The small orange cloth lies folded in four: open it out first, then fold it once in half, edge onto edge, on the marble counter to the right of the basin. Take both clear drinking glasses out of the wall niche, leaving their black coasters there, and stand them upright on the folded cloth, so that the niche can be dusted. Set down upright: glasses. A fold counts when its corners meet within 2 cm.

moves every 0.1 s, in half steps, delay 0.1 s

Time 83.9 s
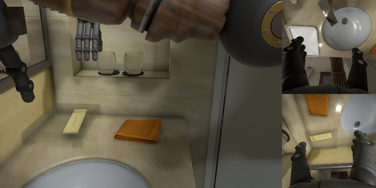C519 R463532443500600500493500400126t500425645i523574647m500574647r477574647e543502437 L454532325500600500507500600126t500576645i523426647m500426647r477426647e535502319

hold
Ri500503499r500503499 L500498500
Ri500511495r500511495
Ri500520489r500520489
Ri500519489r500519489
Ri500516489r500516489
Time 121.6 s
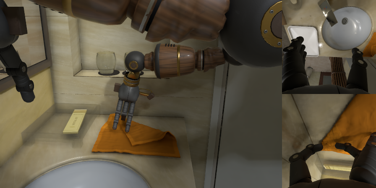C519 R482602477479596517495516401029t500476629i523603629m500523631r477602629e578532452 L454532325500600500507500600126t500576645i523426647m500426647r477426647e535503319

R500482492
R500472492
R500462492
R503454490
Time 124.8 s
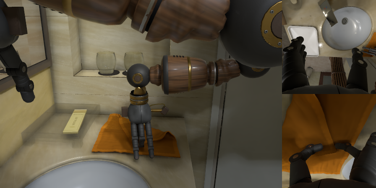C519 R498609436501600497516496401029t500476629i523603629m500523631r477602629e583537433 L454532325500600500507500600126t500576645i523426647m500426647r477426647e535503319

Rt500505500m500496500
Rt500506500m500495500
Rm500495500
Rm500495500
Rt500502500m500495500
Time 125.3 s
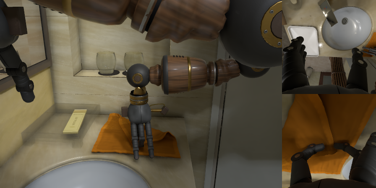C519 R498609436501600497516496401021t500480629i523603629m500519631r477602629e583537433 L454532325500600500507500600126t500576645i523426647m500426647r477426647e535503319

Rt500503500m500495500
Rt500503500m500495500
Rt500504500m500495500
Rt500504500m500495500
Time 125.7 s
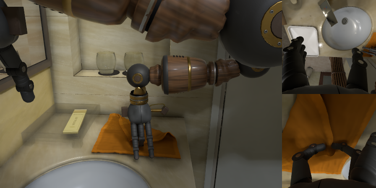C519 R498609436501600497516496401012t500483629i523603629m500513631r477602629e583537433 L454532325500600500507500600126t500576645i523426647m500426647r477426647e535503319

Rt500504500m500495500
Rt500505499m500494499
Rt500505499m500494499
Rt500505499m500494499
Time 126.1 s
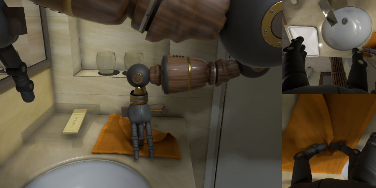C519 R498608436501600497516496401004t500487630i523603629m500508631r477602629e583537433 L454532325500600500507500600126t500576645i523426647m500426647r477426647e535503319

Rt500500499m500498499
Rt500503498i500499501m500494497r500499501
Rt500506496i500496504m500491494r500496504
Rt500507496i500493506m500489493r500494505
Ri500493506r500493505
Ri500494505r500494505
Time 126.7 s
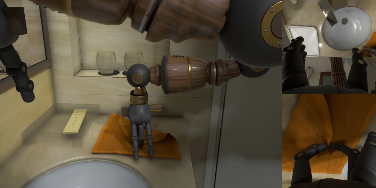C519 R498609436501600497516496401001t500487629i523598633m500507631r477598633e583537433 L454532325500600500507500600126t500576645i523426647m500426647r477426647e535503319

Ri500493505r500493505
Ri500494504r500493504
Rr500493504
Ri500495503r500493504
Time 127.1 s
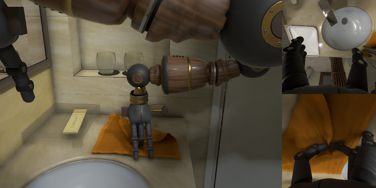C519 R498609436501600496516496401001t500488629i523590639m500507631r477588640e583537433 L454532325500600500507500600126t500576645i523426647m500426647r477426647e535503319

Ri500494503r500493504
R501496503i500494503r500493504
R500484508i500495503r500493504
R498472512i500494503
R498468514r500497501
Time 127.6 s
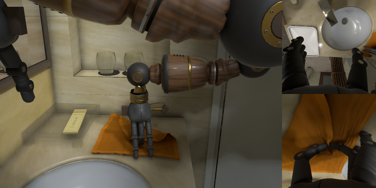C519 R498607437501600496516496401001t500488629i523584642m500507631r477582643e583538433 L454532325500600500507500600126t500576645i523426647m500426647r477426647e535503319

R499472510
R498482506i500497501r500498500
hold
R500498500
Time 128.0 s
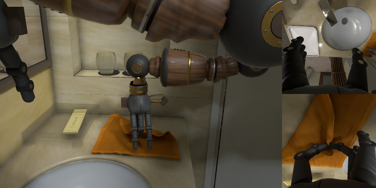C519 R498601439501600496516496401001t500488629i523579645m500507631r477578645e583537435 L454532325500600500507500600126t500576645i523426647m500426647r477426647e535503319

hold
R502496501500502500500
R509482511502508501500
R518468522504516501500
R524458531504524499500
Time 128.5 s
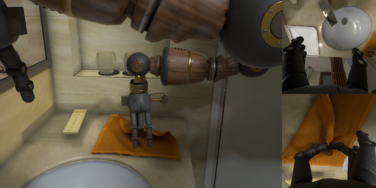C519 R498599440500600497513497401001t500488629i523577645m500507631r477577645e584538435 L454532325500600500507500600126t500576645i523426647m500426647r477426647e535503319

R529456536503530499500
R533466542502538501500
R536478547503546499500
R537486549501550498500
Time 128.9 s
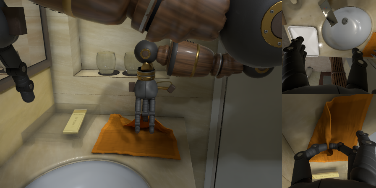C519 R505591448500600499489499401001t500488629i523577645m500507631r477577645e590540441 L454532325500600500507500600126t500576645i523426647m500426647r477426647e535502319

R537492549500550500500
R535498549502550501500
R534502546504548501500
R533512542508546502500
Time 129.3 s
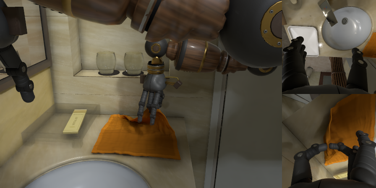C519 R513589459500600500452500412001t500488629i523577645m500507631r477577645e598541451 L454532325500600500507500600126t500576645i523426647m500426647r477426647e535502319

R530522539509544505500
R527530534513540506500
R525536529515536507500
R523538526517534507500
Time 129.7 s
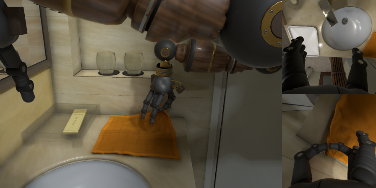C519 R520594468498600508426504433001t500488629i523577645m500507631r477577645e606541456 L454532325500600500507500600126t500576645i523426647m500426647r477426647e535502319

R521536526517532505500
R517530520513526504500
R512520514508518502500m500490494
R508510507504508501500t500502498i500507497m500496496r500507497
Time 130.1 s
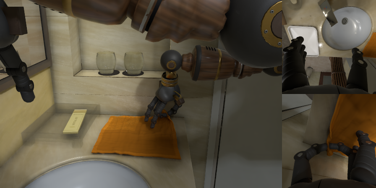C519 R524601473497598520412507454001t500488629i523577645m500507631r477577645e611542454 L454532325500600500507500600126t500576645i523426647m500426647r477426647e535503319

Rt500494499i500517491m500508499r500516492
R504500499t500488501i500515491m500515500r500520488
R504498499t500487501i500513491m500516500r500515490
Rt500491501i500510492r500511491
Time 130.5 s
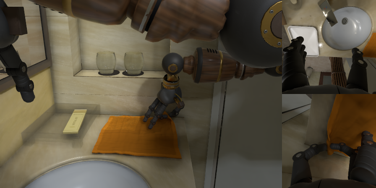C519 R525603474498598522410507457012t500483629i523591638m500513630r477592638e612542454 L454532325500600500507500600126t500576645i523426647m500426647r477426647e535503319

Rt500496500i500509493m500504500
hold
hold
R504492499
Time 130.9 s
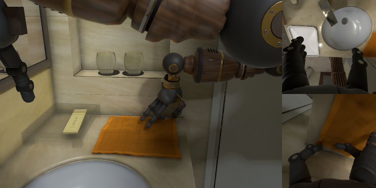C519 R526603474498598522410507457030t500475629i523602630m500523630r477602629e613542454 L454532325500600500507500600126t500576645i523426647m500426647r477426647e535503319

R506482500
R506472500
R507464498
R506458495500502500500
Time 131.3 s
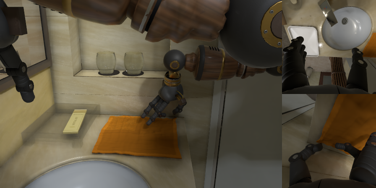C519 R527599474497598522410507457030t500475629i523603629m500523630r477603629e614542455 L454532325500600500507500600126t500576645i523426647m500426647r477426647e535503319

R504460493499506502500
R504474493499518504500
R504490493496532507500
R506500495495540509500
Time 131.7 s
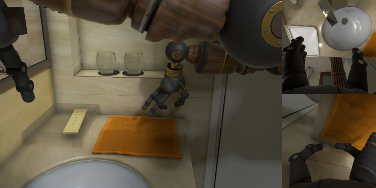C519 R528591473497598521407505463030t500475629i523603629m500523630r477603629e615542457 L454532325500600500507500600126t500576645i523426647m500426647r477426647e535502319

R508504496495544509500
R508506496495542509500
R506506495495538509500
R505504497498528506500
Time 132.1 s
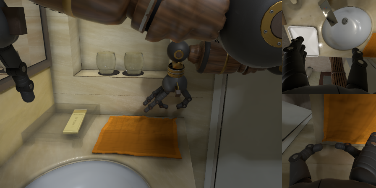C519 R529592472497598519400498494030t500475629i523603629m500523630r477603629e616542458 L454532325500600500507500600126t500576645i523426647m500426647r477426647e535503319

R504502499499518504500
R503502499499510502500
hold
hold
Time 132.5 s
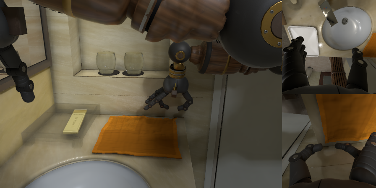C519 R530593471496598518401494510030t500475629i523603629m500523630r477603629e617542458 L454532325500600500507500600126t500576645i523426647m500426647r477426647e535503319

hold
R499516502500498500500
R501534504500496500500
R501542504502496501500
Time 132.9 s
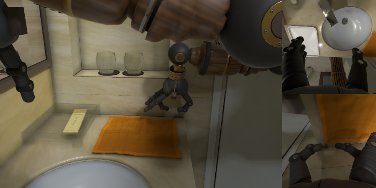C519 R530596472496598518401495509030t500475629i523603629m500523630r477603629e617542457 L454532325500600500507500600126t500576645i523426647m500426647r477426647e535503319

R499544504502496501500
R499542504
R501538504501498498500
R501528503
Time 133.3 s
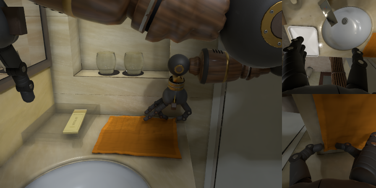C519 R529605473496598519400495507030t500475629i523603629m500523630r477603629e617542455 L454532325500600500507500600126t500576645i523426647m500426647r477426647e535503319

R499516502502498501500
R500512500
R503510499
hold
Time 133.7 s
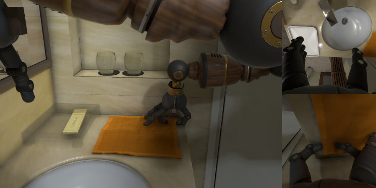C519 R529609473496598520400495506030t500475629i523603629m500523630r477603629e616543454 L454532325500600500507500600126t500576645i523426647m500426647r477426647e535503319

R500504500t500505500m500496500
R496504501m500495500
R494502500
R494502500t500503500m500496500
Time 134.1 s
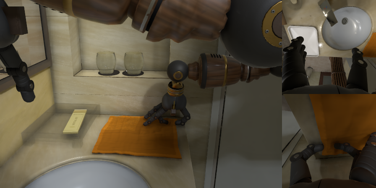C519 R529610473496598520400495506023t500479628i523603629m500519630r477603629e616543454 L454532325500600500507500600126t500576645i523426647m500426647r477426647e535502319

R491502501t500503500m500496500
R491500501m500496501
R492500500t500503501m500496501
Rt500504501m500496501
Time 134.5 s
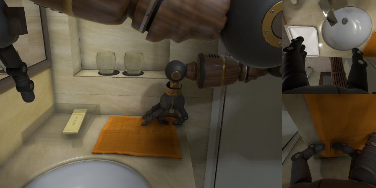C519 R527610473496598519400495506015t500481629i523603629m500514630r477603629e614543454 L454532325500600500507500600126t500576645i523426647m500426647r477426647e535503319

Rt500504500m500496500
R499500502t500504500m500495500
Rt500504500
Rt500504500m500496501
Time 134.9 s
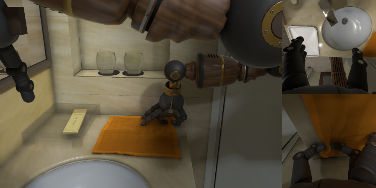C519 R527610473496598519400495506006t500485629i523603629m500509630r477603629e614543453 L454532325500600500507500600126t500576645i523426647m500426647r477426647e535503319

Rt500504500m500496501
Rt500505499m500495500
Rt500505499m500499500
Rt500502498m500496498r500499501
Rt500504497i500497502m500493496r500497503
Rt500506496i500494505m500489494r500494505
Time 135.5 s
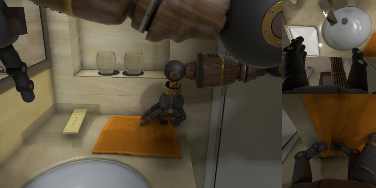C519 R526609473496598520400495506002t500488630i523602629m500508631r477602629e614543453 L454532325500600500507500600126t500576645i523426647m500426647r477426647e535503319

Ri500494505r500494505
Ri500494505r500494505
Ri500494505r500494505
Ri500494505r500493505
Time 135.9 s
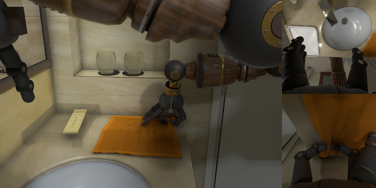C519 R526609473496598519400495506001t500488629i523599632m500507630r477596635e614543453 L454532325500600500507500600126t500576645i523426647m500426647r477426647e535503319

R500498500i500494505r500493504
R491482501500500500500i500493505r500493504
R480464502499500504500i500492506r500493504
R470452501498500506500i500494504r500493504
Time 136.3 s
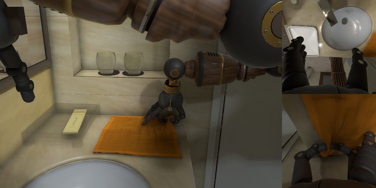C519 R525607473495598519400494506001t500488629i523593637m500507630r477587641e613543454 L454532325500600500507500600126t500576645i523426647m500426647r477426647e535503319

R462448501496498505500i500494504r500493503
R453450504496498507500i500496502
R446456504495500511500i500497502r500496502
R437462506494500513500i500497501r500498501
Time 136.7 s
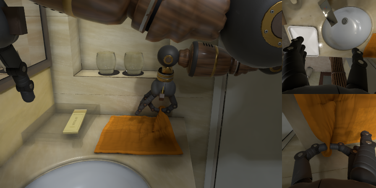C519 R515596474489598517401488505001t500488629i523587641m500507631r477579644e608541457 L454532325500600500507500600126t500576645i523426647m500426647r477426647e535503319

R434468504493498515500i500497502
R446476504494498513500
R463484503497500510500i500497501
R480492502i500499500
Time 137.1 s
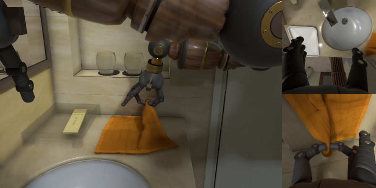C519 R502590475480597512402479505001t500488629i523584643m500507631r477578645e600539459 L454532325500600500507500600126t500576645i523426647m500426647r477426647e535503319

R494496500499500502500
Ri500497501
hold
R498500499499500502500i500496502
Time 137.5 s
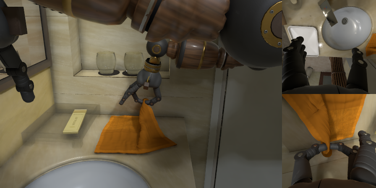C519 R501589475479597512403478506001t500488629i523581644m500507631r477577645e598538459 L454532325500600500507500600126t500576645i523426647m500426647r477426647e535503319

R482506503501498509500
R466514508503496516500
R453520509502496520500
R447524509503496524500i500499500
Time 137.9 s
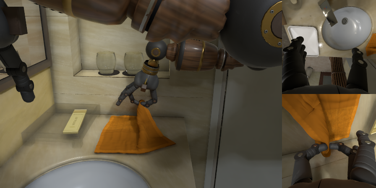C519 R495591476470595513405470503001t500488629i523578645m500507631r477577645e598538459 L454532325500600500507500600126t500576645i523426647m500426647r477426647e535503319

R449526509504496522500
R456528507503496518500
R463532505502498513500
R471536506503498509500
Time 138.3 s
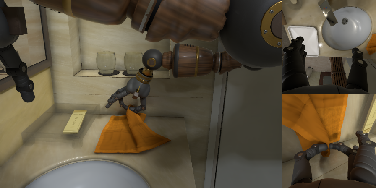C519 R484597478457589514410456500001t500488629i523577645m500507631r477577645e594538457 L454532325500600500507500600126t500576645i523426647m500426647r477426647e535503319

R475532505504498508500
R482526503i500501500
R489514501t500502498i500507497m500496497r500507497
R496504501t500493499i500514492m500507499r500517491
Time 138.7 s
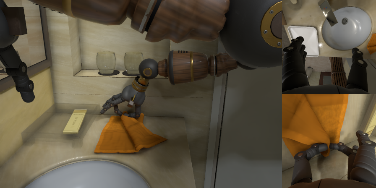C519 R479604479453587515412453499001t500488629i523578645m500507631r477578645e589537455 L454532325500600500507500600126t500576645i523426647m500426647r477426647e535503319

R497498501499500502500t500488501i500517490m500515500r500515492
R497498501t500487501i500516489m500516500r500513491
Rt500492501i500512491r500507494
Ri500508494m500505500
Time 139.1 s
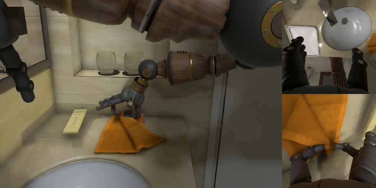C519 R478604480453587515412452499025t500478629i523597634m500521630r477595636e588536455 L454532325500600500507500600126t500576645i523426647m500426647r477426647e535503319

Rm500501500r500504497
Rt500499499r500505496
R500498500
R498492499r500504497
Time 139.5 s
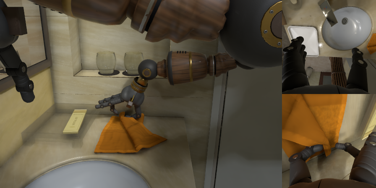C519 R478604480453587515412452499030t500476629i523601630m500523630r477597634e588536455 L454532325500600500507500600126t500576645i523426647m500426647r477426647e535503319

R496482499i500502498r500504496
R496470501r500504496
R496462501
R500454500
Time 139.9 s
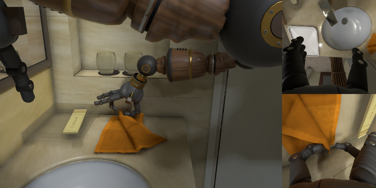C519 R477599480452587515412452499030t500475628i523601631m500523630r477601630e588536455 L454532325500600500507500600126t500576645i523426647m500426647r477426647e535503319

R508450496501498498500
R522460482502484492500
R537472468503470484500
R547484458502462480500
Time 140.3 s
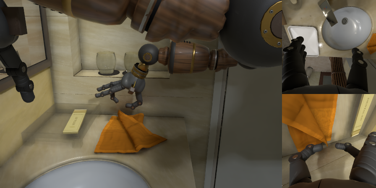C519 R481590477455589512411456490030t500475628i523601631m500523630r477603629e591537457 L454532325500600500507500600126t500576645i523426647m500426647r477426647e535502319

R548494452503456478500
R552498449503454476500
R552498449503454476500
R552498449503454476500
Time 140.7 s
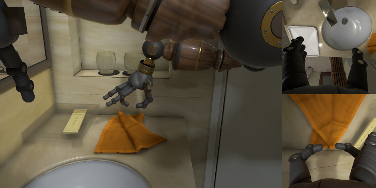C519 R492589466469595501413472459030t500475628i523601631m500523630r477603629e595538456 L454532325500600500507500600126t500576645i523426647m500426647r477426647e535502319

R550498448503454476500
R550498448503454476500
R547500450503456478500
R540504458502464480500
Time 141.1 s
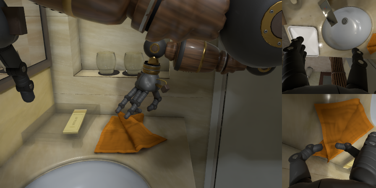C519 R503589454487599496430488430030t500475628i523601631m500523630r477603629e596540450 L454532325500600500507500600126t500576645i523426647m500426647r477426647e535502319

R531510468501472484500
R518520483500484492500
R506526495
R500518500
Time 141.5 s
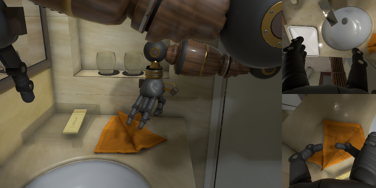C519 R509592448497600496442494419030t500475628i523601631m500523630r477603629e596541444 L454532325500600500507500600126t500576645i523426647m500426647r477426647e535503319

hold
hold
hold
R507514498500502500500
R513532493
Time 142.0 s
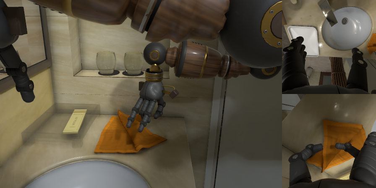C519 R509594448497600495442494419030t500475628i523601631m500523630r477603629e596542443 L454532325500600500507500600126t500576645i523426647m500426647r477426647e535503319

R515542492500504500500
R515542492
R515540492500504500500
R513538492
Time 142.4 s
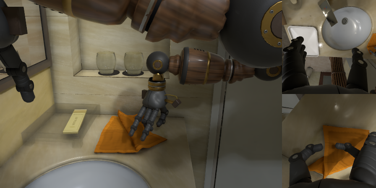C519 R512602447497600495440494420030t500475628i523601631m500523630r477603629e599543442 L454532325500600500507500600126t500576645i523426647m500426647r477426647e535503319

R508526494
R505516497
R502512501500502500500
R502510501
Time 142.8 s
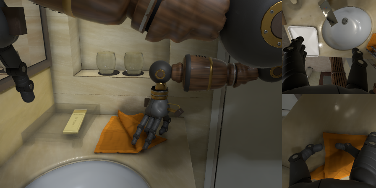C519 R514608445497600495439495421030t500475628i523601631m500523630r477603629e601543440 L454532325500600500507500600126t500576645i523426647m500426647r477426647e535503319

R500506500
Rt500504501i500502498m500496501
R499500497t500505501m500496501
R497502495m500496501
